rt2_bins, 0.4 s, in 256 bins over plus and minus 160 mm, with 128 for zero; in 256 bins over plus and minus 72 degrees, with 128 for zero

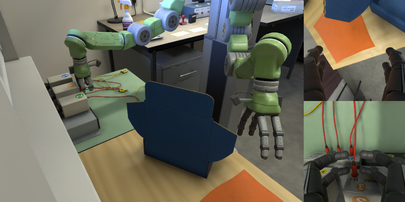R 631 -209 92, -1 -17 -98, 4 98 -17, 18, tips 19 -17 130, 18 17 131, -18 17 131, -18 -17 131. L 351 519 171, 22 26 -94, -48 -81 -34, 126, tips 18 74 147, 18 -74 147, -18 -74 147, -18 74 147. Base. Camera 838 743 619, -44 -71 -55, -84 54 -2

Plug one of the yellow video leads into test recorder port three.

0 91 131 147 132 114 134 219 128 128 128 128 128 128 128 128 128 128 128 128 128 128 128 128 128 128 0 128 128 128 128 128 128 128 128 128 128 128 128 128 128 128
